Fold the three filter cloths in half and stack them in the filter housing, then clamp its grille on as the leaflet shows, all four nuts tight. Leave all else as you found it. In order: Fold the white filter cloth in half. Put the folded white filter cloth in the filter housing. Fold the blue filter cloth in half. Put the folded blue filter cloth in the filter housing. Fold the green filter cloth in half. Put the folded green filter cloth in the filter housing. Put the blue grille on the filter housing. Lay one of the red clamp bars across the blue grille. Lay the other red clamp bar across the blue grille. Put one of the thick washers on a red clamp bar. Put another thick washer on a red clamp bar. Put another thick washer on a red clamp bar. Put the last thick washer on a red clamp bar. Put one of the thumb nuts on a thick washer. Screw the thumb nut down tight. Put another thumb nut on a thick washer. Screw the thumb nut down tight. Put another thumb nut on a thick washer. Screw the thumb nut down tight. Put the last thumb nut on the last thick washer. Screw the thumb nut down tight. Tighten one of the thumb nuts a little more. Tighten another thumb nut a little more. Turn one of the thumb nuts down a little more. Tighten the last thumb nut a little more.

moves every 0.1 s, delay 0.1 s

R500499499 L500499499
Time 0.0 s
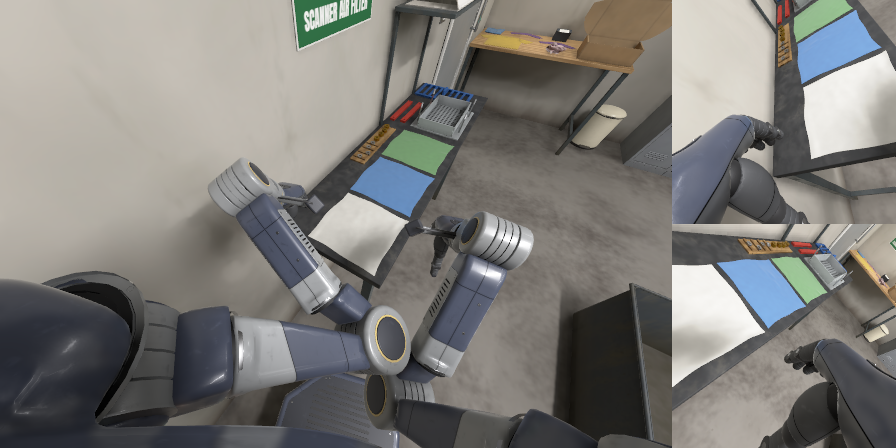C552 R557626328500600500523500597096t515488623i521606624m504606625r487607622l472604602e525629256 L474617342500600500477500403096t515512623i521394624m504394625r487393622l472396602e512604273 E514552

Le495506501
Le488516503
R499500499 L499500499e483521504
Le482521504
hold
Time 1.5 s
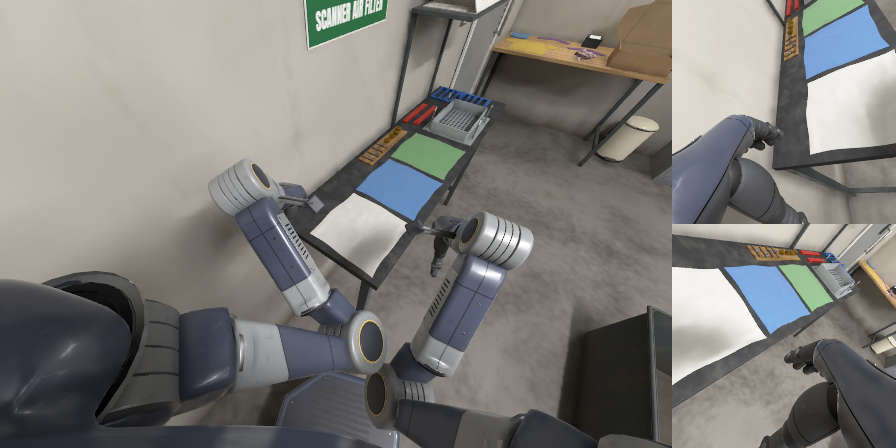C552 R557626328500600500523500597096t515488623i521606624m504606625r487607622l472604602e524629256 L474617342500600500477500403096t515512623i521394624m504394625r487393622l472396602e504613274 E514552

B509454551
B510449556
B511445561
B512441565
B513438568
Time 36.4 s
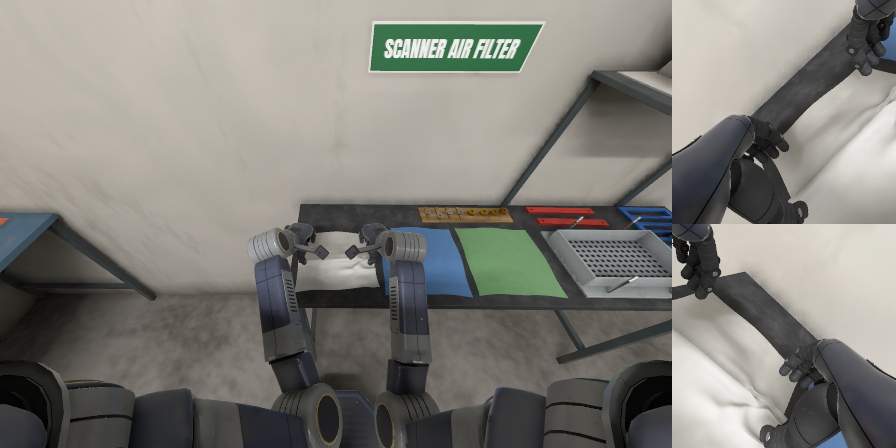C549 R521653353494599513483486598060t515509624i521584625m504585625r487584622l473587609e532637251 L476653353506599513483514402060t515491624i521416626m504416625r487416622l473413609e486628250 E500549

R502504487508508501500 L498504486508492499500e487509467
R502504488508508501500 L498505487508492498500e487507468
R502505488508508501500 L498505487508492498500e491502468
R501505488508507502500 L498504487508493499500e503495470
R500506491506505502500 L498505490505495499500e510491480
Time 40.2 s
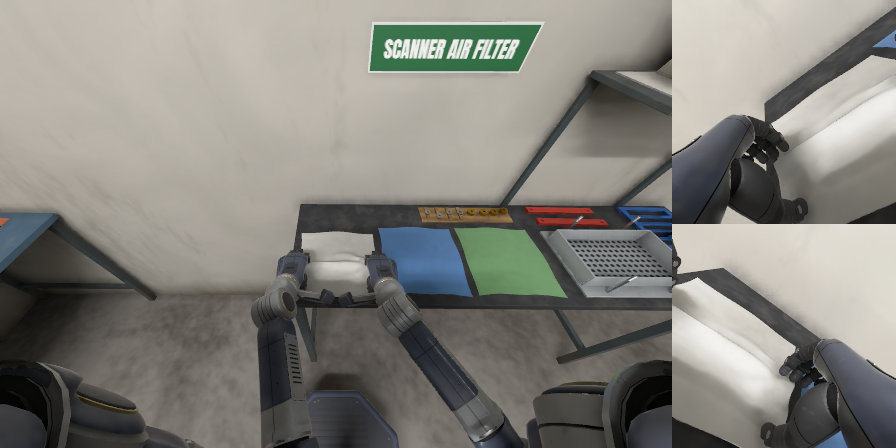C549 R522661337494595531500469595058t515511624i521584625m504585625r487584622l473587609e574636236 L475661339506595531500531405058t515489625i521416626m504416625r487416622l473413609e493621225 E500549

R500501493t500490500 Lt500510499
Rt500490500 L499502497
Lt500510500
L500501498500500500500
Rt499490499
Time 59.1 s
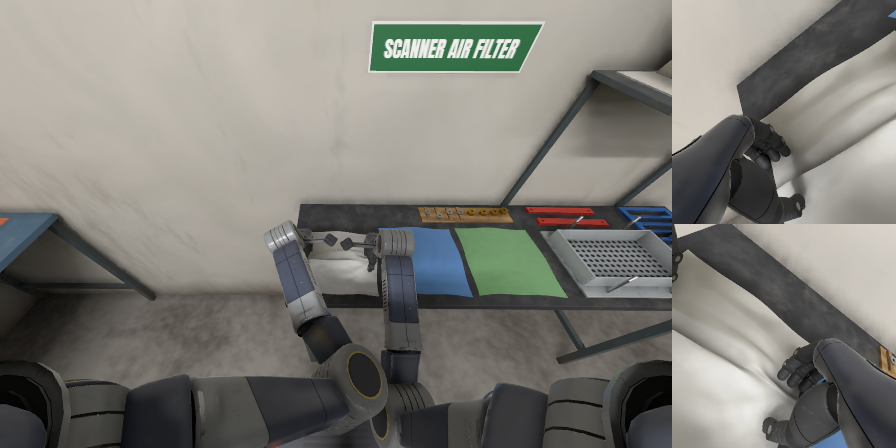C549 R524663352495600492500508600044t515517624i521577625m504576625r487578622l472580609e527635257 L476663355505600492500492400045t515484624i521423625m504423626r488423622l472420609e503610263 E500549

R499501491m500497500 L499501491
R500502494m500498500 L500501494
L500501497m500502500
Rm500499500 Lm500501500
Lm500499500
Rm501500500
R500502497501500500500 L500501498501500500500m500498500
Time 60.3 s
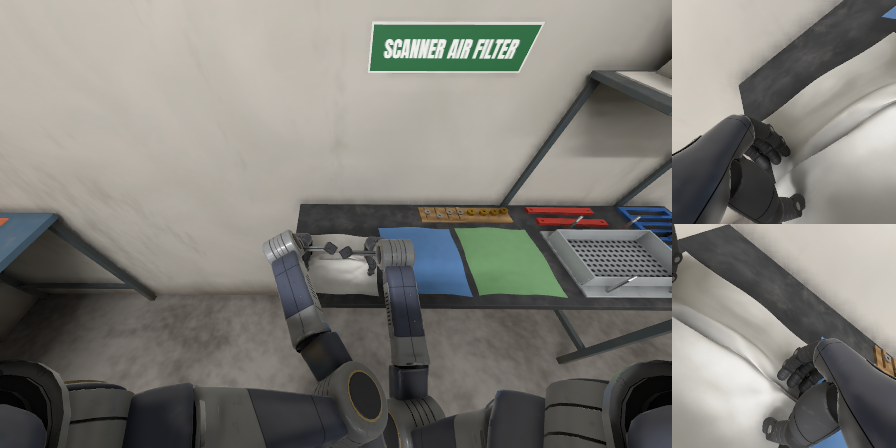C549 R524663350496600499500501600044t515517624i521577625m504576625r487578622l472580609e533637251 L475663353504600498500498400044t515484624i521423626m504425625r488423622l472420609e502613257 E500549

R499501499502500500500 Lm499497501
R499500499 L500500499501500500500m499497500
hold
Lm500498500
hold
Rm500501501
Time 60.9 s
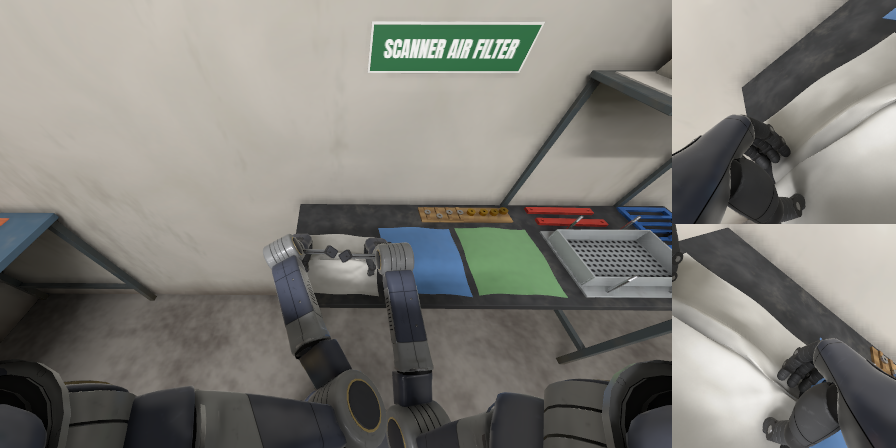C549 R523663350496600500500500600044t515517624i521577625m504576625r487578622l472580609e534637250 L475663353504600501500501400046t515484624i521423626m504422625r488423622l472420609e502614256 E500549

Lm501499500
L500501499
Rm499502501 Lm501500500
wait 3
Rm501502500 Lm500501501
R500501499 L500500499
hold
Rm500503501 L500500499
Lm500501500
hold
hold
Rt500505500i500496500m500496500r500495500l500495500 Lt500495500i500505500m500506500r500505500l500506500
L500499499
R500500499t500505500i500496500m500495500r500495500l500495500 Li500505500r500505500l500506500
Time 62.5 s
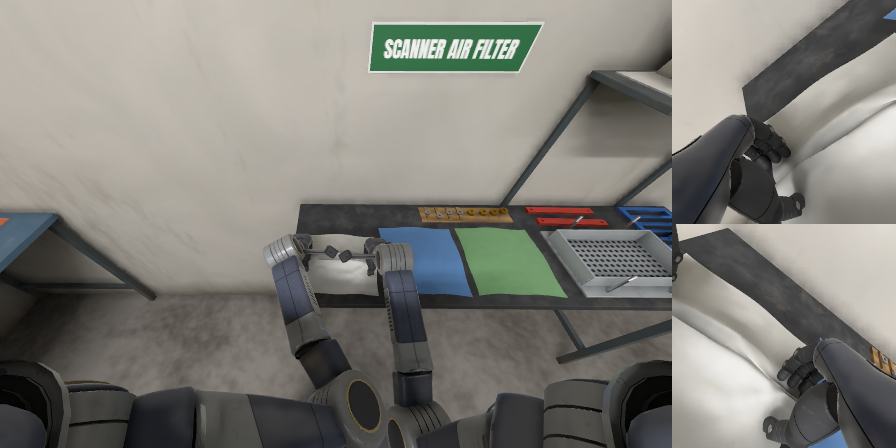C549 R523663350496600501500499600039t515520625i521574625m504575625r487574622l472576609e534637250 L475663353504600501500501400039t515480624i521427626m504426626r488427622l472425609e502614256 E500549

R500500499t500505500i500496500m500495500r500495500l500495500 Lt500496500i500506500m500506499r500506500l500506500
Ri500496500m500495500r500495500l500495500 Li500506500m500506499r500505500l500506500
Rt500505500i500496500m500495500r500495500l500495500 Lt500496500i500506500m500506500r500506500l500505500
Rt500505500i500496500m500494500r500495500l501495500 Lt500496500i500506500m500505500r500506500l500505500
Rt500505500i500496501m500494500r500495500l501495500 Lt500496500i500506500m500505500r500506500l500505500
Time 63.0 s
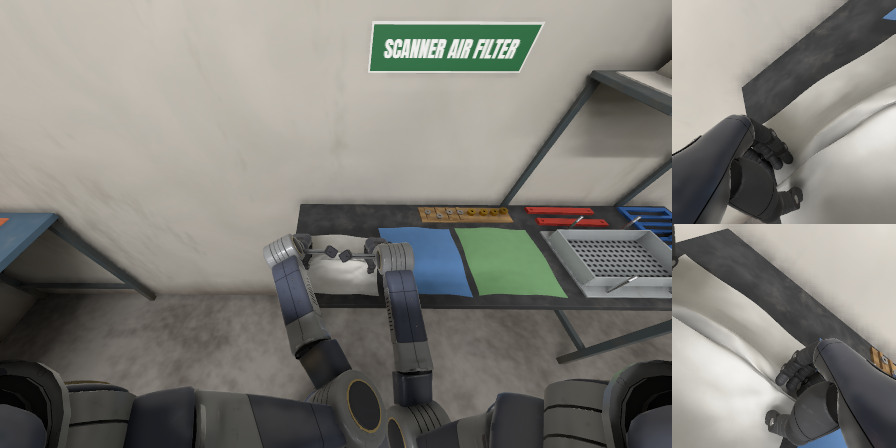C549 R523663350496600501500499600029t515526625i521568625m504571626r487567622l472569609e534637250 L476663353504600501500501400026t515476624i521435626m504433625r488434622l472433609e502614255 E500549

Rt500505500i500496501m500494500r500495500l500495500 Lt500496500i500506500m500505500r500506500l501505500
R500500499t500505500i500495500m500494500r500495500l500495500 Lt500496500i500506500m500505500r500506500l501505500
Rt500505499i500493499m500493499r500495500l500495500 Lt500495500i500506500m500505500r500506500l500505500
R500500498t500505500i500493500m500493499r500495500l500495500 L500500499t500495500i500506500m500505500r500506500l500504500
Rt499504500i500494500m500493499r500495500l500495500 Lt500495500i500507500m500505500r500506500l500504500
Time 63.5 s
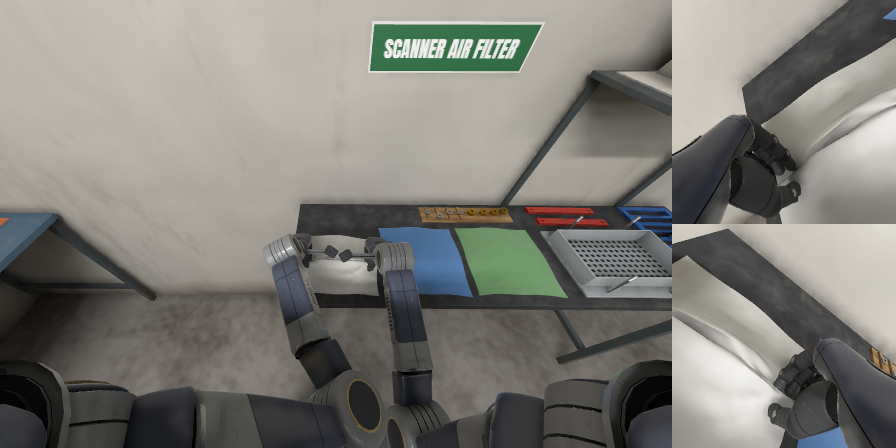C549 R524663350496600500500500600014t516533624i521560625m504565626r487559622l472561609e534637250 L475663353504600501500501400012t515469624i521444626m504441625r488444622l472441609e502614255 E500549

Rt499503500i500494500m500494500r500495500l500495500 Lt500495500i500507499m500505500r500506500l500505500
Rt500505500i500493500m500495500r500495500l500494500 L499500499t500495500i500507499m500506500r500506499l500505500
Rt500505500i500494500m500494500r500495500l500494500 L499501499t500494499m500506499l500505500
Rt500505500i499492498m500494499r500494500l500494500 Lt500492499m500507499l500505500
Rt500508500m500494500r500495500 Lt500494499i500501500m500503499r500501500
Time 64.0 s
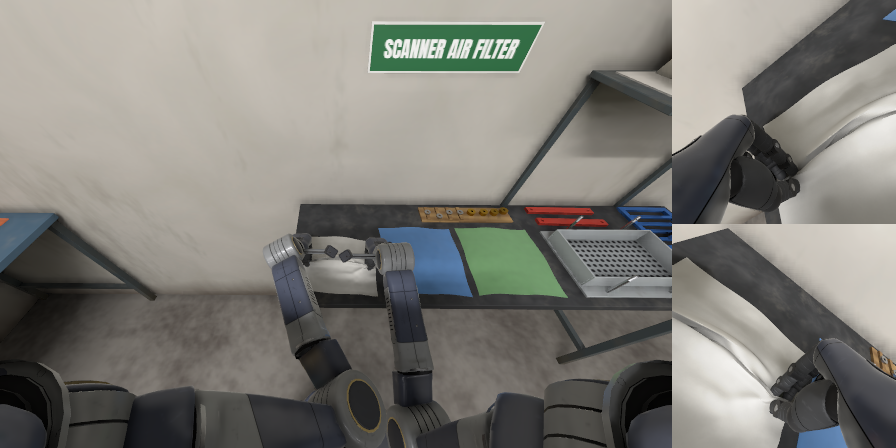C549 R524663350496600500500500600002t515537625i522554627m504556626r487551622l472552610e534637250 L475663353504600501500501400003t515466625i521451625m504447626r487452621l472448609e502614256 E500549

Rt500507500i499495499m500494500 Lt501488497i499505499m500504498
R499501499t501504499m500494500 Lt501482494i499509497m501506497
Rt502510498i500493498m501495499 Lt501479493i499510496m501507497
Rt502518495i499491497m501495497
R499501499t503525493i499489496m501494497
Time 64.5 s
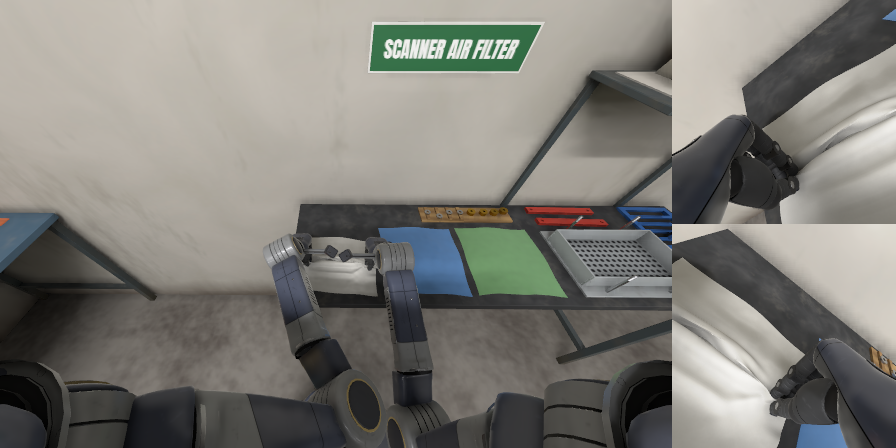C549 R524663350496600501500500600000t514537627i521550626m504551627r487547622l472549609e534637251 L475663353504600501500501400000t515464625i522451625m504448626r487453621l472451609e502614256 E500549

Rt503526491i498488495m501493496 Li498510496
hold
R500500500
R500500500 L499501499
Lt502480493
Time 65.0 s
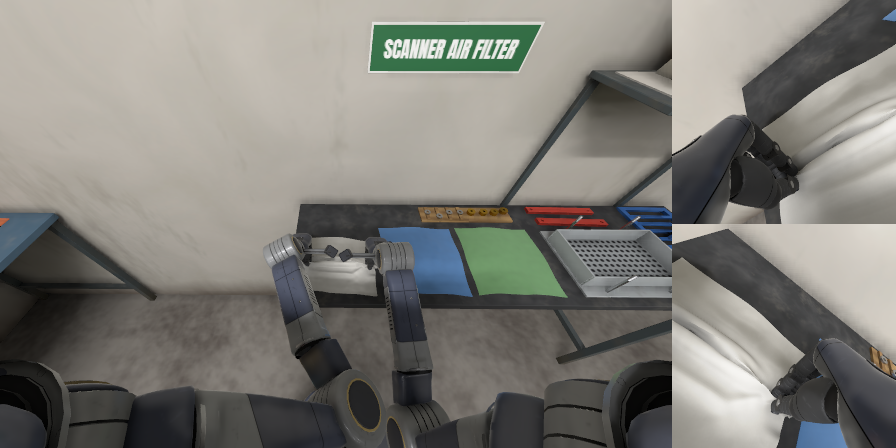C549 R524663350496600500500500600000t513539626i520551626m505552627r487547622l472549609e533637251 L476663353504600501500501400000t515464625i521451625m504449626r487453621l472451609e502614256 E500549

R499501499
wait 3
R499497499 L499498499
R499494499 L499494499
R500492500 L499492499
R500491500 L499492499
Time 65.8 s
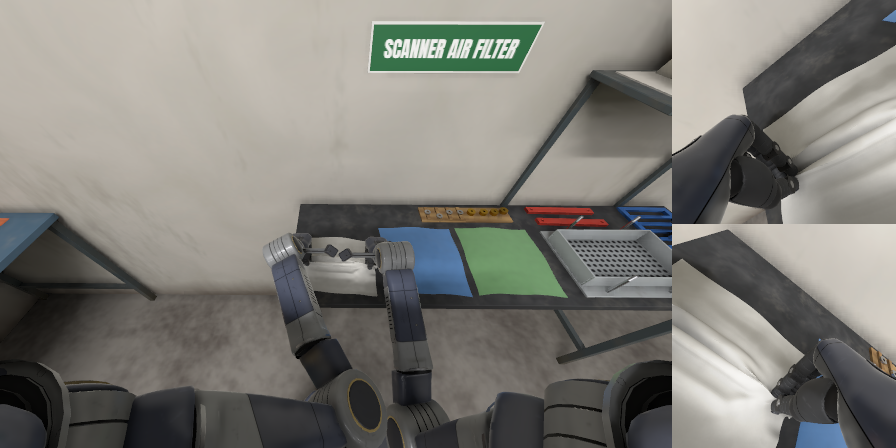C549 R523662350496600500500500600000t513539626i520551626m505552627r487547622l472549609e533637251 L475661353504600501500501400000t515464625i521451625m504450626r487453621l472451609e502613256 E500549

R500491499 L500492499
R500492499 L500492499
R500492500 L499492498
R500492500 L499492498
R500491500 L500491499
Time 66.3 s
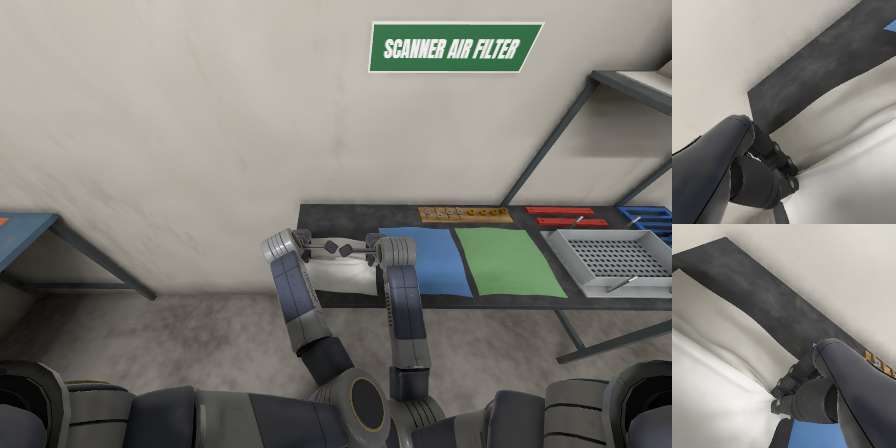C549 R523658350496600500500500600000t513539626i520551626m505552627r487547622l472549609e531637252 L475658352504600501500501400000t515464625i521451625m504450626r487453621l472451609e503612256 E500549

R500491499 L500491499
R499492499 L499492499
R499493499 L499493498
R500495500
L500498499
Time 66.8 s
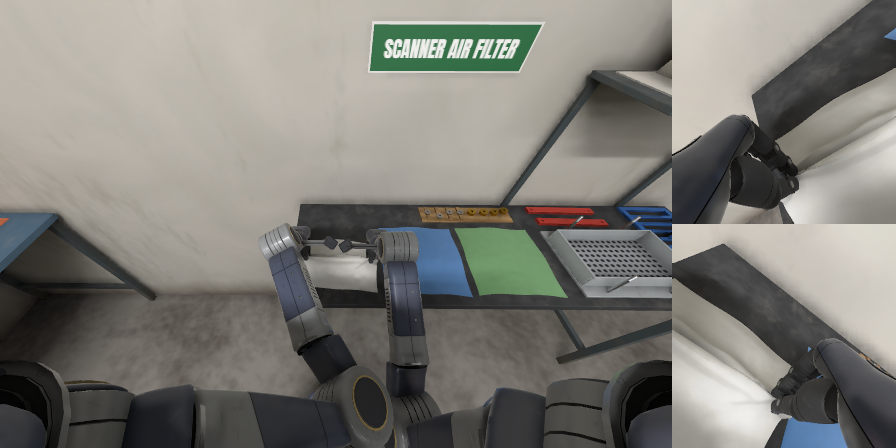C549 R523653350496600500500500600000t513539626i520551626m505552627r487547622l472549609e529636254 L475653352504600501500501400000t515464625i521451625m504450626r487453621l472451609e504611257 E500549

hold
hold
Le502496502
Le509486505
Le515476508
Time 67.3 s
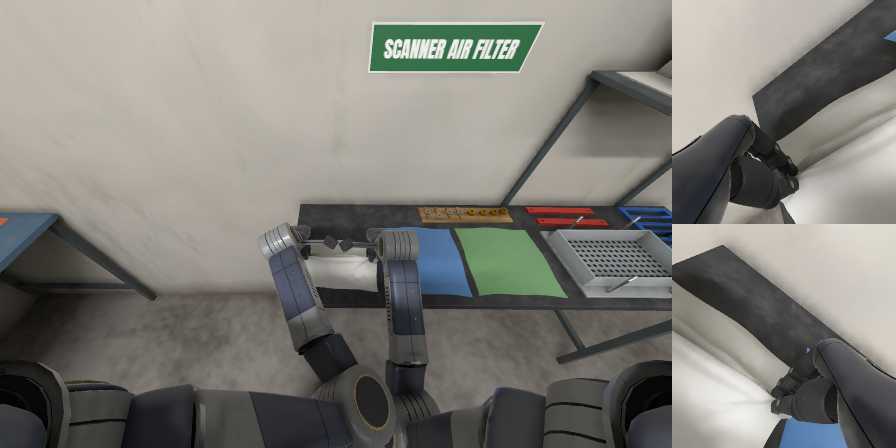C549 R524653350496600500500500600000t513539626i520551626m505552627r487547622l472549609e529636254 L475653352504600501500501400000t515464625i521451625m504450626r487453621l472451609e505611257 E500549

Le517471510
Le515469511
Le513468512
Le511468512
R499495499500499500500 L500495499500501500500
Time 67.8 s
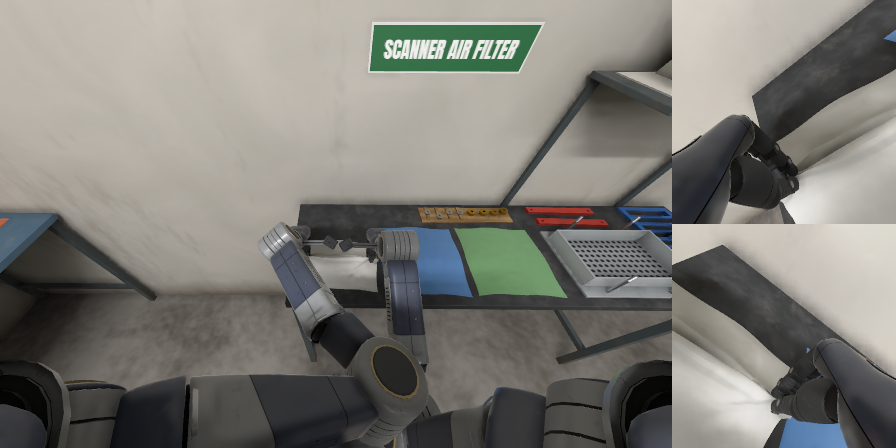C549 R524653350496600500500500600000t513539626i520551626m505552627r487547622l472549609e529636254 L475653352504600501500501400000t515464625i521451625m504450626r487453621l472451609e514592263 E500549

R499489499500498500500 L499489499500502500500
R500485499501497499500 L499485498500503501500
R500484500501497499500 L500485498500504501500
R499485500500497500500 L500485498500503500500
R500485500500497500500 L499485498500503500500
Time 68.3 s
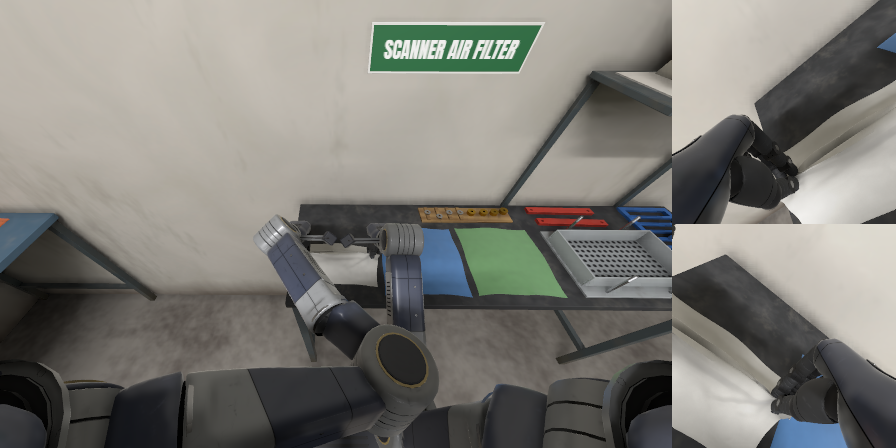C549 R523647351497600501495499600000t513539626i520551626m505552627r487547622l472549609e526634258 L475647352503600500495501400000t515464625i521451625m504450626r487453621l472451609e515589264 E500549

R500485500500497499500 L500485499500503500500
R499485500500497499500 L500485499500503501500
R499485500500497500500 L500485498500503501500
R500485499500496500500 L499485498500503500500
R500485499500496499500 L499485499500503500500
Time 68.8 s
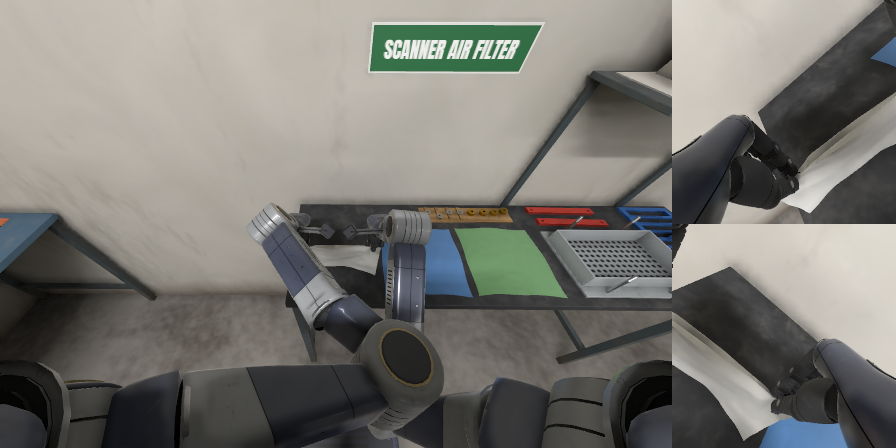C549 R523639351497600500489499599000t513539626i520551626m505552627r487547622l472549609e523632263 L476639351502600500489501401000t515464625i521451625m504450625r487453621l472451609e515586265 E500549

R500485500500497499500e490493511 L500485498500503500500
R499483500500496500500 L500483498500505501500
R499481499500493500500 L499482499500507501500e499490510
R500481499500492499500 L499481499500508500500e499488512
R500481499500492499500 L500481499500509500500
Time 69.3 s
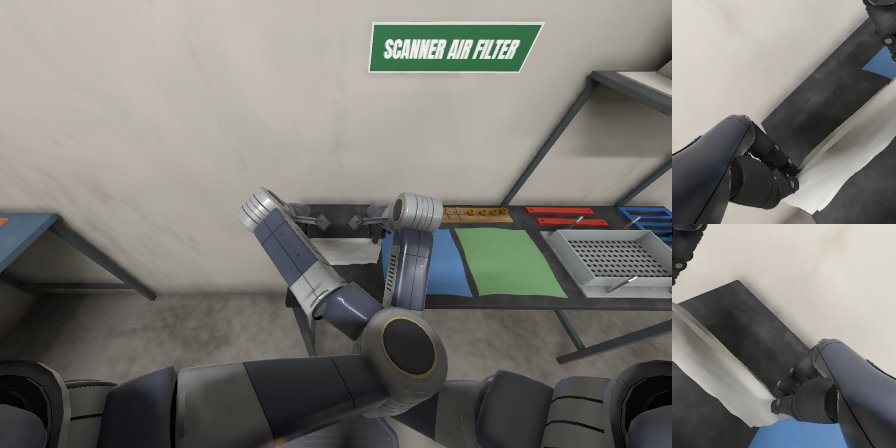C549 R523630351498600500480499598000t513539626i520552626m505552627r487547622l472549609e519628268 L476630351501600500480500402000t515464625i521451625m504450625r487453621l472451609e515583267 E500549

R500480499500491500500 L500480499500509500500
R500480499500491500500 L499480499500508500500
R500480499500492500500 L499481499500508500500
R500480499500492500500 L500481499500509501500
R500481499500491500500 L500480499500509501500e497488511
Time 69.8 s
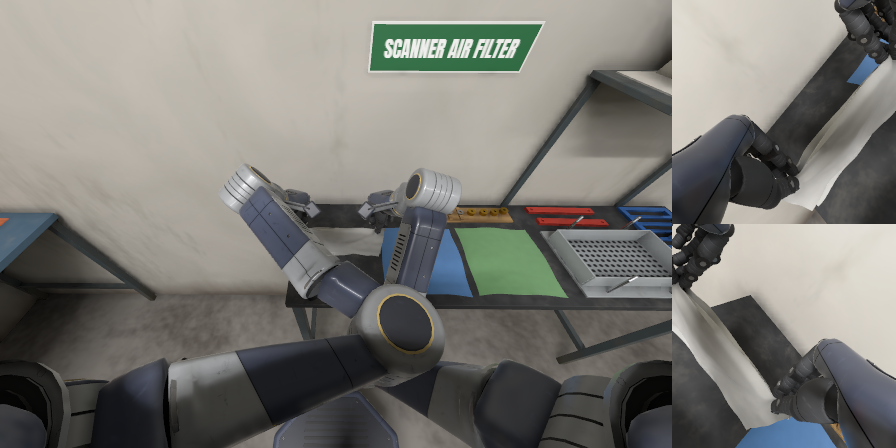C549 R523619351499600500464500593000t513539626i520552626m505552627r487547622l472549609e517622278 L476619351501600500463500407000t516464625i521451625m504451625r487453621l472451609e514577273 E500549

R500481499500491499500 L499480499500508500500e497487511
R500480499500492499500 L499481499500508500500e496488512
R500481499500492500500 L499482499500508500500e496490511
R500486499500494500500 L499486499500506500500e497493508
Le498496505
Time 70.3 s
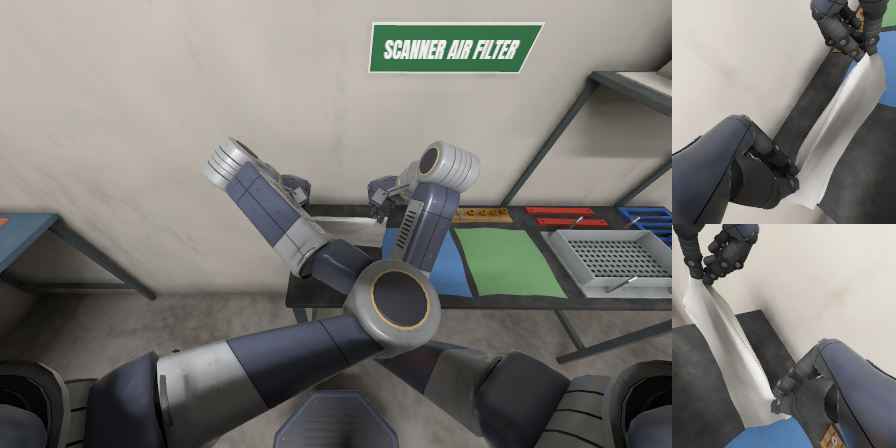C549 R523610351500600500450500587000t513539626i520552626m505552627r487547622l472549609e516616286 L476610351500600500450500413000t516464625i521451625m504451625r487453621l472451609e513572278 E500549

hold
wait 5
L500501499
R500501499
Re500498495 Le500498500
Re500496492 Le499495500
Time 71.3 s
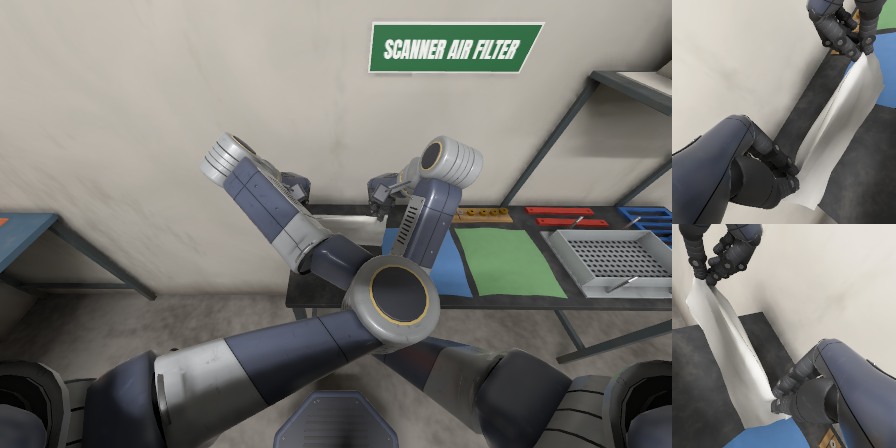C549 R523609351500600500450500586000t513539626i520552626m505552627r487547622l472549609e516615287 L476609351500600500450500414000t516464625i521451625m504451625r487453621l472451609e513571278 E500549

Re502495491 Le499494500
Re503496491 L499501498e499494499
Re503494490 Le499493499
Re504493488 Le499492499
Re505492487 Le499491499
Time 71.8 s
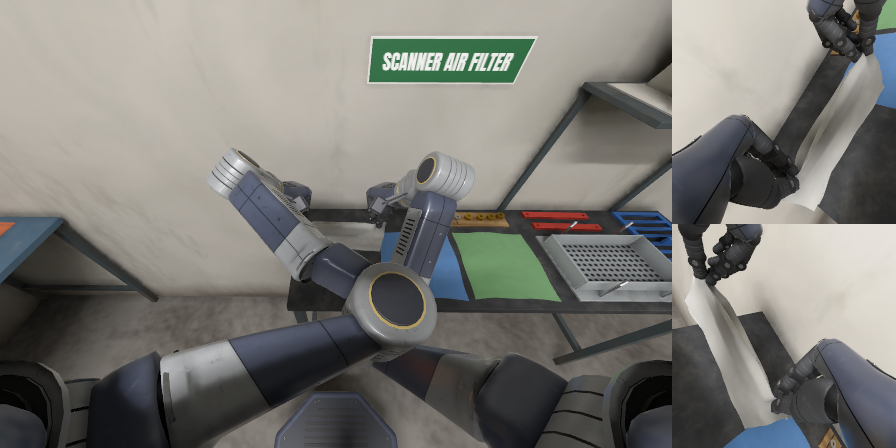C549 R523618351500600500450500586000t513539626i520552626m505552627r487547622l472549609e517619281 L476618351500600500450500413000t516464625i521451625m504451625r487453621l472451609e513575277 E500549

Re505491487 Le498490499
Re505490486 Le498491499
Re506489486 Le498490499
Re506489487 Le498489499
Re506489487 Le498490499
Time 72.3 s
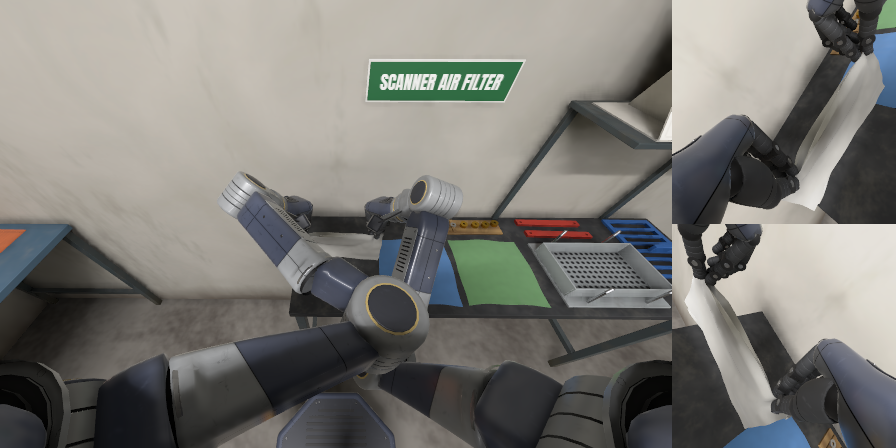C549 R523628351500600500450500587000t513539626i520552626m505552627r487547622l472549609e520625275 L476628351500600500450500413000t516464625i521451625m504451625r487453621l472451609e512581276 E500549

Re506489488 Le498490499
Re506488489 Le498490499
Re505489490 Le497491500
Re505490491 Le498492500
Re504491493 L499499499e498493500
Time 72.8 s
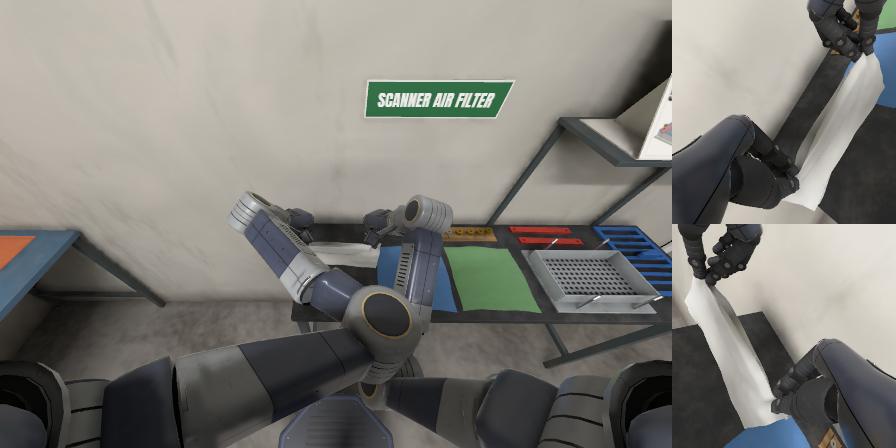C549 R523640351500600500450500587000t513539626i520552626m505552627r487547622l472549609e523630268 L476640351500600500450500413000t516464625i521451625m504451625r487453621l472451609e511586275 E500549

Re503492494 Le498495500
hold
R500498499e502496498 Le499497501
Re501497499
hold
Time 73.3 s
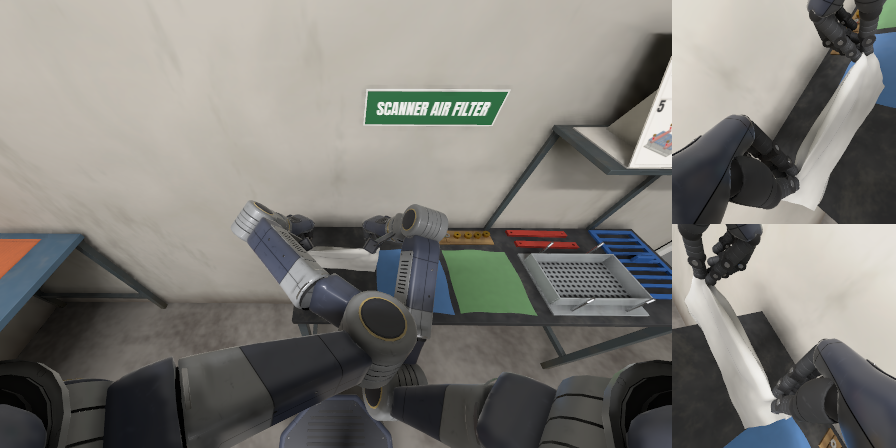C549 R523644351500600500450500587000t513539626i520552626m505552627r487547622l472549609e525631266 L476644351500600500450500413000t516464625i521451625m504451625r487453621l472451609e511588274 E500549

R500500498
hold
hold
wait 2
Le495517497
Le488535492
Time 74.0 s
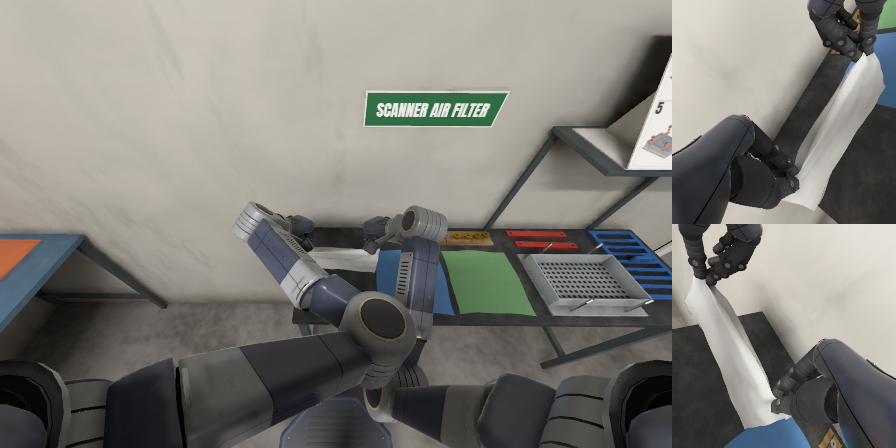C549 R523644351500600500450500587000t513539626i520552626m505552627r487547622l472549609e525632265 L476644351501600500450500413000t516464625i521451625m504451625r487453621l472451609e510591274 E500549

L499499499e483542490
Le479541491
Le476539492
Le474537493
Le471534494
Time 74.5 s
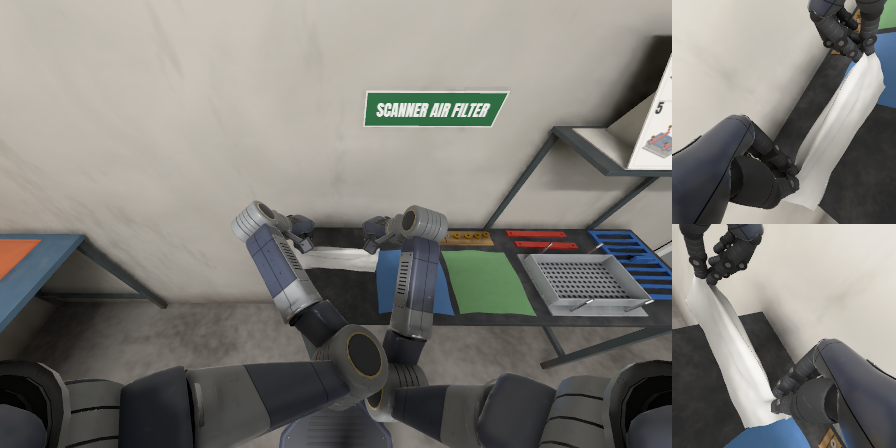C549 R523644351500600500450500587000t513539626i520552626m505552627r487547622l472549609e525632265 L476644351500600500450500413000t516464625i521451625m504451625r487453621l472451609e502608269 E500549

Le470531496
Le469528497
L499500498e468525498
Le468521498
Le468518499
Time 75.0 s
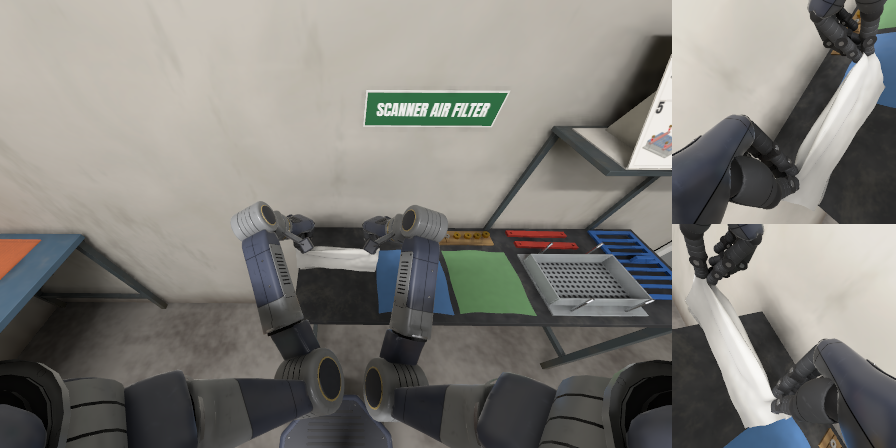C549 R523644351500600500450500587000t513539626i520552626m505552627r487547622l472549609e525632265 L476644351500600500450500413000t516464625i521451625m504451625r487453621l472451609e486624266 E500549

Le470515500
Le471513501
Le472511502
Le474509502
Le475507502
